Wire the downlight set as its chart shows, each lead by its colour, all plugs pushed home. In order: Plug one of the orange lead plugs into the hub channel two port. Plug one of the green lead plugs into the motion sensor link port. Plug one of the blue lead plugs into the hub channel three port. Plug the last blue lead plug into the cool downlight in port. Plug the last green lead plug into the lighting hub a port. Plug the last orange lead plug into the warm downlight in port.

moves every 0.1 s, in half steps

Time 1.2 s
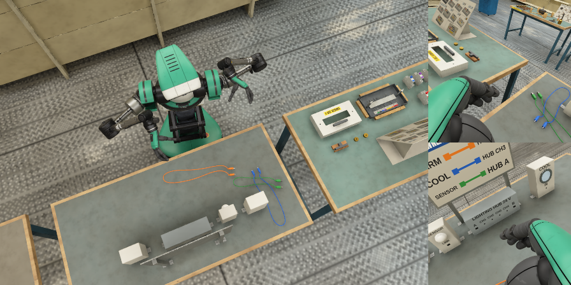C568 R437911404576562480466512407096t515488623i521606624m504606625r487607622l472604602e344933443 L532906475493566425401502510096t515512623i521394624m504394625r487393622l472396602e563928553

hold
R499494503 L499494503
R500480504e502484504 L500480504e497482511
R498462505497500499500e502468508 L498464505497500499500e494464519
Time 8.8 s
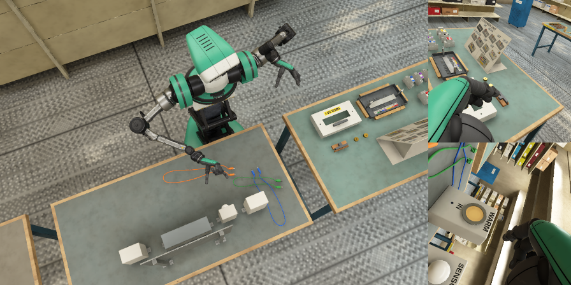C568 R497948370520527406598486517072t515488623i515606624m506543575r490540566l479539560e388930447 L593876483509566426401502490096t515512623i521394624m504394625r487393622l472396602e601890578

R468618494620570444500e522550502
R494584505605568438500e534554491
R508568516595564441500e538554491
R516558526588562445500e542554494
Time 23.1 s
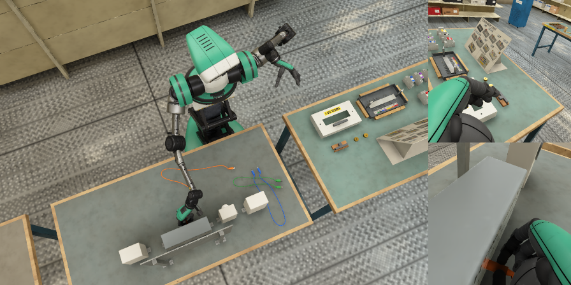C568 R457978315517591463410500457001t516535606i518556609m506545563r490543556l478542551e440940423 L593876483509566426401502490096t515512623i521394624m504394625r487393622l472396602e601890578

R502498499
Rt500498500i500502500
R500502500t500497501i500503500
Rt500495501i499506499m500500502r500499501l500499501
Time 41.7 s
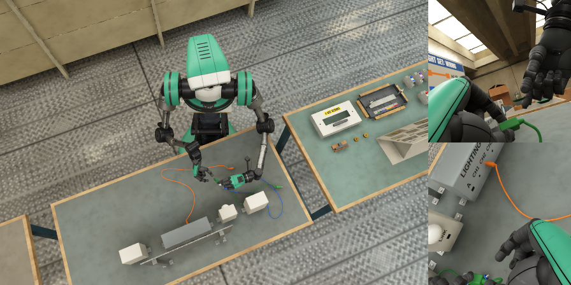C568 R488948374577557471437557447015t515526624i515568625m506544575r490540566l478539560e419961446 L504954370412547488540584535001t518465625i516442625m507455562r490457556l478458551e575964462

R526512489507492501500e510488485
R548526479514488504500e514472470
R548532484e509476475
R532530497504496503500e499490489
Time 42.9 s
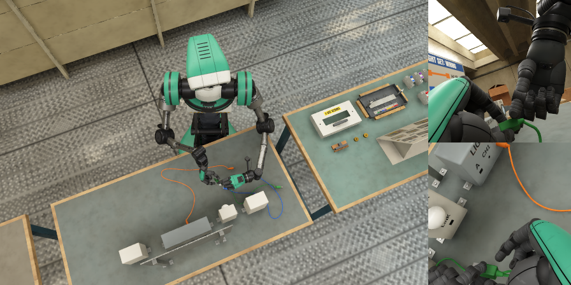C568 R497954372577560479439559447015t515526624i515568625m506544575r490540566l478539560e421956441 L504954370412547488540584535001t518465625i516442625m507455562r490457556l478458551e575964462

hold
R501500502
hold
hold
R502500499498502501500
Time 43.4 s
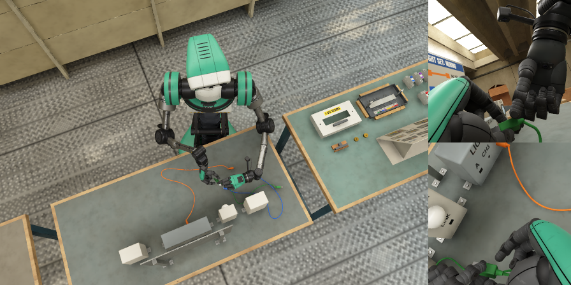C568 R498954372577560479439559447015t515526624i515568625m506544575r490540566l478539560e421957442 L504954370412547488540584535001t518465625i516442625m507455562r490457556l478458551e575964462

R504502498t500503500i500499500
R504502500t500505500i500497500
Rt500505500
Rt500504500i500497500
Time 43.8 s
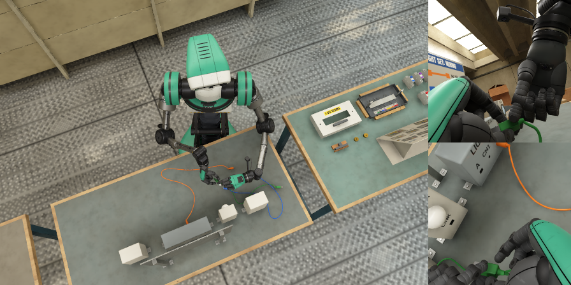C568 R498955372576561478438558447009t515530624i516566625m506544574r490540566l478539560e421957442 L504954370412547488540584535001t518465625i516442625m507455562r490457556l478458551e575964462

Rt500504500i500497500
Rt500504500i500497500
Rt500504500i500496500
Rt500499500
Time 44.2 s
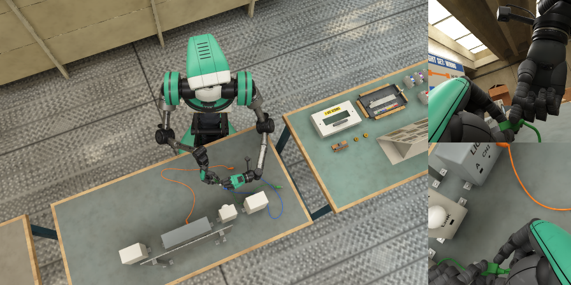C568 R498955372576561478438559447004t515534625i516562625m506544574r490540566l478539560e421957442 L504954370412547488540584535001t518465625i516442625m507455562r490457556l478458551e575964462

Ri500496500
Ri500496500
Rt500501500i499500500
Rt500506499i500496499m500500499r500500499l501500499
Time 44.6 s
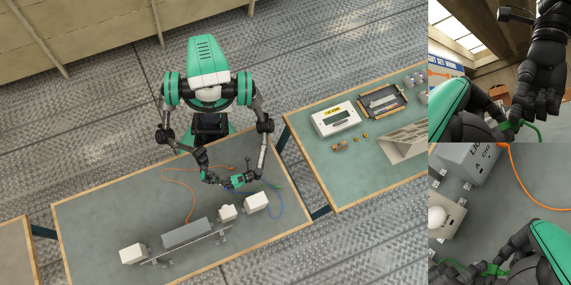C568 R498955372576561478438559447005t515532625i515560626m506544574r490540566l478539560e421957442 L504954370412547488540584535001t518465625i516442625m507455562r490457556l478458551e575964462

Rt500511497i501492497m500500497r500500497l501500497
Rt501512496i502490496
Rm500500497r500500497l501500497
Rt501511497i502489497m500500497r500500497l501501497
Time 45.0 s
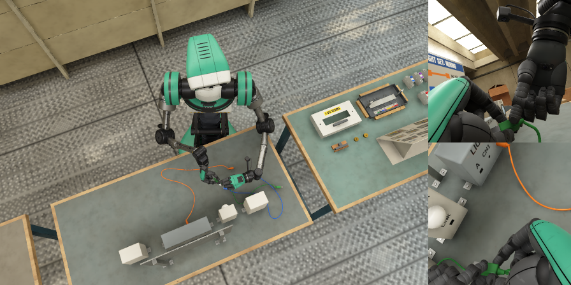C568 R498955372576561478438559447002t515534624i516559625m506544571r490540562l479539556e421957442 L504954370412547488540584535001t518465625i516442625m507455562r490457556l478458551e575964462

Rm500500497
Rm500500497r500500497l500500498
Rm500500497r500501497l500500498
Lt499490497i501510496
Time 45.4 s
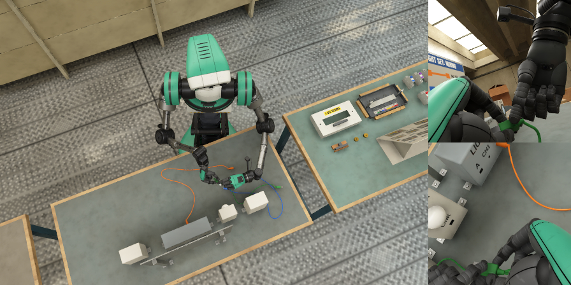C568 R498955372576561478438559447002t515534624i516559625m506544567r490541558l479540553e421957442 L504954370412547488540584535001t518465625i516442625m507455562r490457556l478458551e575964462

Rm500500497r500501498l500501498 Lt500497499i501504499
Lt500501500i500499500
Rm500500497r500501498 Lt500501500i500499500
Lt500502500i500498500
Rm500501498r500501499l500501499 Lt500502500i500498500
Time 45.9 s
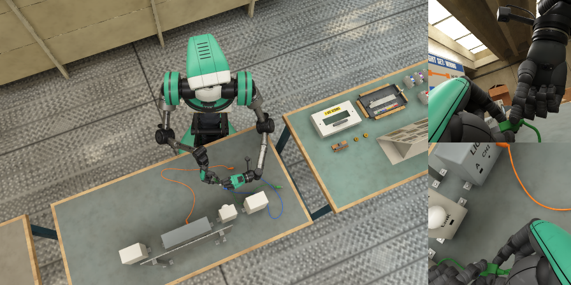C568 R498955372576561478438559447002t515534624i516559625m506544564r490542557l478541552e421957442 L504954370412547488540584535004t518467625i516440625m507455562r490457556l478458551e575964462

Lt500504500i499496500
Li499498500m500500502r500501502l500501501
Lt499502500m500503504r501503503l501502505
Lt498501500i500499500m500500505r500502506l500501504
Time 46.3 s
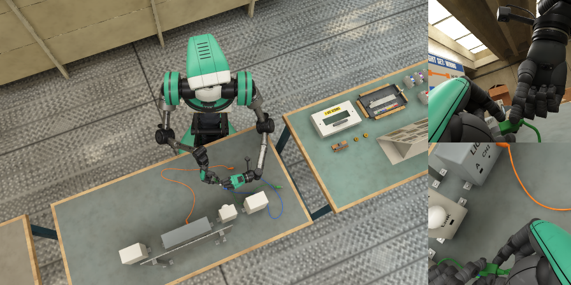C568 R498955372576561478438559447003t515534624i516559625m506545563r490542556l478541551e421957442 L504954370412547488540584535009t517470625i515437626m507456564r490459557l478460552e575964462

L504498498t498502500i500498500m500502505r500501504l501502504
L520494492i500497500m500500507l501501504
L541490483r500500502l501501504
L551488477m499499504r500500502
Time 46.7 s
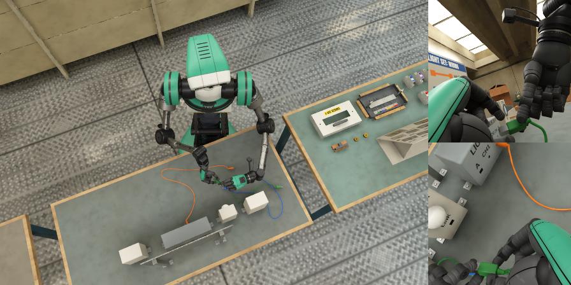C568 R498955372576561478438559447003t515534624i516559625m506545563r490542556l478541551e421957442 L508953368412547488540584535012t516472625i515434626m507457572r490460562l479461558e576963461

L548488479r500500502
L531492486r500500502
Lm500500501r500500502
Lr500500502
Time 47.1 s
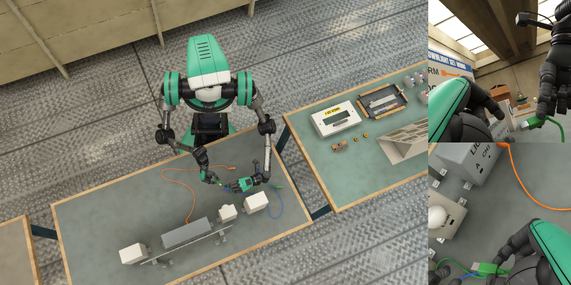C568 R498955372576561478438559447003t515534624i516559625m506545563r490542556l478541551e421957442 L515951365412547488540584535012t516472625i515433626m506457574r490460565l479461559e577961459

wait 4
L498500501
hold
hold
hold
R503500494490508512500
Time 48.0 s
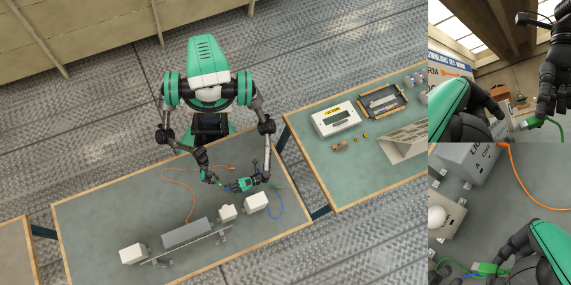C568 R498955372576561478438559447003t515534624i516559625m506545563r490542556l478541551e421957442 L514952365412547488540584535012t516472625i515433626m506457574r490460566l479461559e577961459

R506500486482516521500e503478480
R510506484477520526500e499470473
R507514483477520526500e507476478
R507524483477520526500e520488487
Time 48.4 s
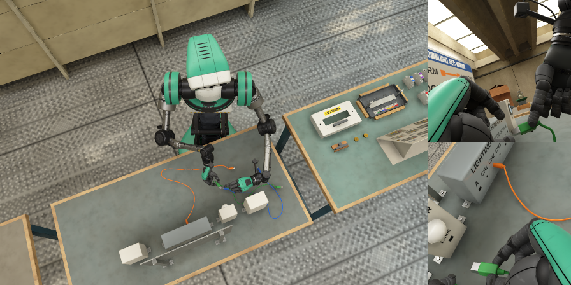C568 R499957368562568460424540449003t515534624i516559625m506545563r490542556l478541551e422952437 L514952365412547488540584535012t516472625i515433626m506457574r490460566l479461559e577961459

R509528482477520526500e528492492
R509538482478520527500e533496494
R510546484478520527500t502511497r499501499e537498494
R509556482479522529500e546506501
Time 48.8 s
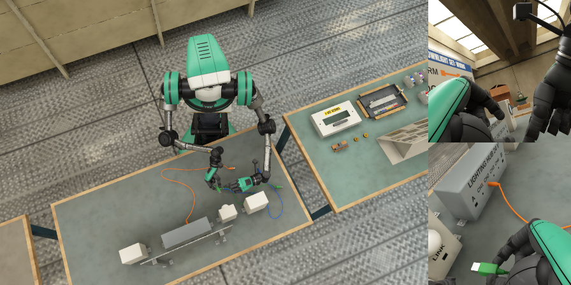C568 R500964363542570442412517456003t515534624i516559625m506545563r490542556l478541551e429951436 L514952365412547488540584535012t516472625i515433626m506457574r490460566l479461559e577961459

R509556482482520525500e551510507
R506538490489512517500 L500498500
hold
hold
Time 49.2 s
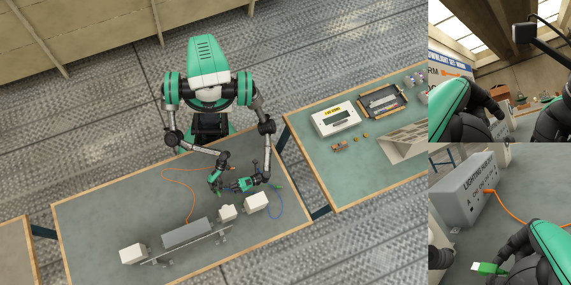C568 R501972360527569432407501464003t516534624i516559625m506545563r489543556l478542551e436952437 L514952365412547488540584535012t516472625i515433626m506457574r490460566l479461559e577961459

hold
R500500500 L531488507505494488500
L564476514513490477500
L584472519516486471500e586452534
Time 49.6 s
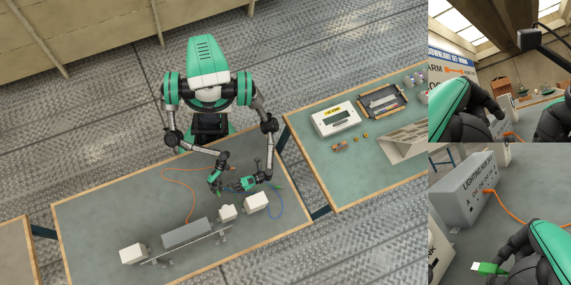C568 R500972360527569433407501464003t516534624i516559625m506545563r489543556l478542551e436952437 L520950366417554487545579540012t516472625i515433626m506457574r490460566l479461559e583959461

L586476522517484473500e583446538
L588484521518482475500e576446541
L593488521519480476500e566446544
L596494519520480478500e560444545
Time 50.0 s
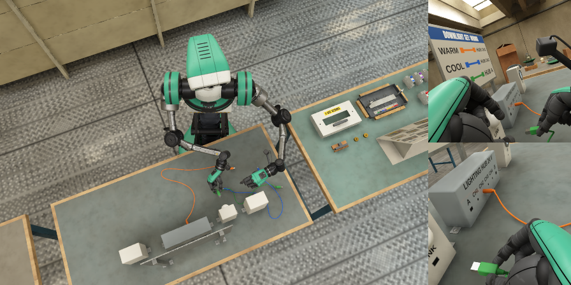C568 R501972361527569433407501464003t516534624i516559625m506545563r489543556l478542551e436952437 L539947370430570485552564556012t516472625i515433626m506457574r490460566l479461559e599948470

L596500519521480480500e553442545
L597508517522478482500
L596512515523478483500
L597518512524476485500
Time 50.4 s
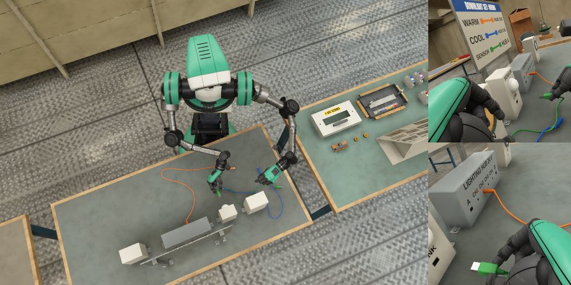C568 R501972361527569433407501464003t516534624i516559625m506545563r489543556l478542551e436952437 L560949374442581487549547573012t516472625i515433626m506457574r490460566l479461559e608936478

L595524509522476486500
L595530504523476488500
L593536501525474491500
L589542494526474493500e505478497
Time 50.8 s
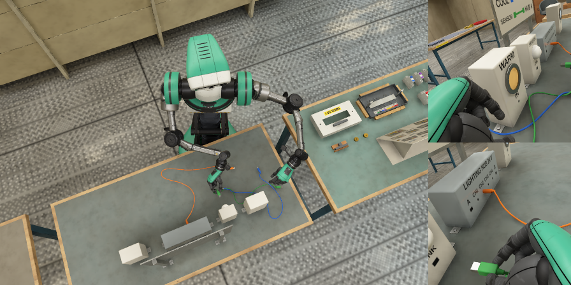C568 R501972361527569433407501464003t516534624i516559625m506545563r489543556l478542551e436952437 L580955375451587492538530588012t516472625i515433626m506457574r490460566l479461559e612929482

L587548490526474493500
L585552485525474496500
L580558480526474498500
L576562476527474499500
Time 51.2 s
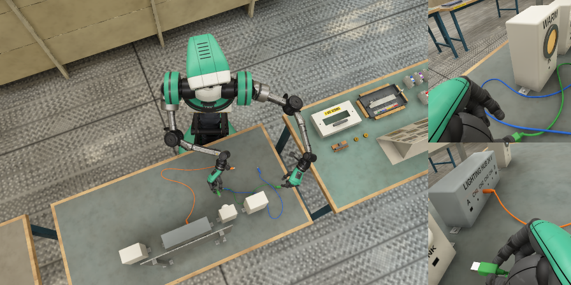C568 R501972361527569433407501464003t516534624i516559625m506545563r489543556l478542551e436952437 L597966372453588500521512597012t516472625i515433626m506457574r490460566l479461559e611930478

R500500500 L567560474524476499500
L543540482515484499500
hold
L500502500
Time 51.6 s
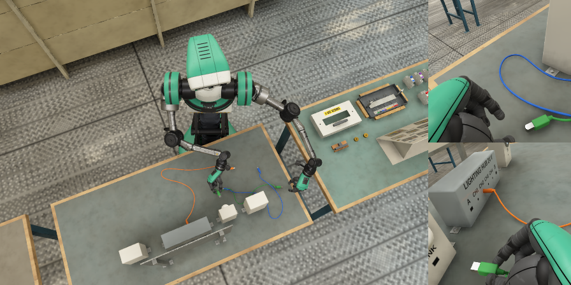C568 R501972360527569433407501464003t516534624i516559625m506545563r489543556l478542551e436952437 L607975369453588505510500600012t516472625i515433626m506457574r490460566l479461559e607933470

hold
hold
hold
L499498498
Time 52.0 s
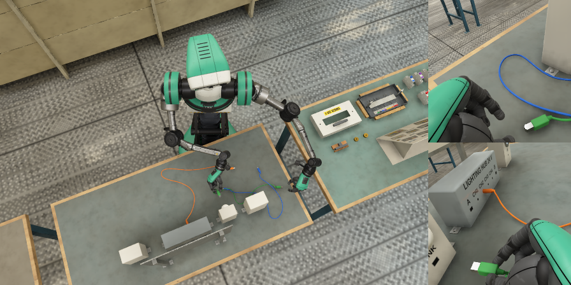C568 R501972361527569433407501464003t516534624i516559625m506545563r489543556l478542551e436952437 L607975369453588505510500600012t516472625i515433626m506457574r490460566l479461559e607933470

hold
hold
hold
R509500475501500502500t502514496i502487495
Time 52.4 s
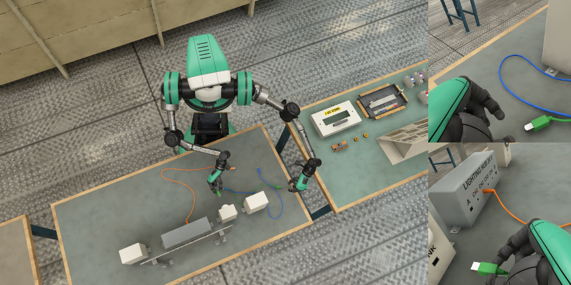C568 R501972360527569433407501464003t516534624i516559625m506545563r489543556l478542551e436952437 L606975369453588505510500600012t516472625i515433626m506457574r490460566l479461559e607933470

R521500450502502504500
R528500438501502506500e550454474 L502500499
R527500443t502514495e543444470 L502500499
R514498461e526460480
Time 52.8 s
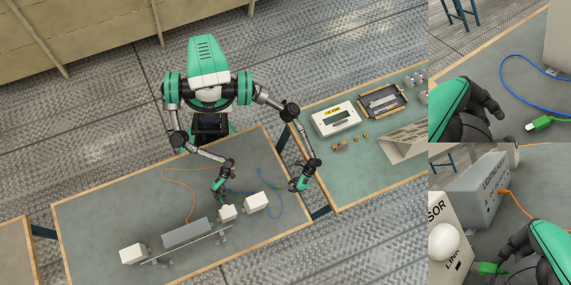C568 R506973348524570433406499465002t516535624i516559625m506545563r489543556l478542551e444944433 L607975368453588505510500600012t516472625i515433626m506457574r490460566l479461559e607933470

R504498486501500502500
hold
hold
R500498500
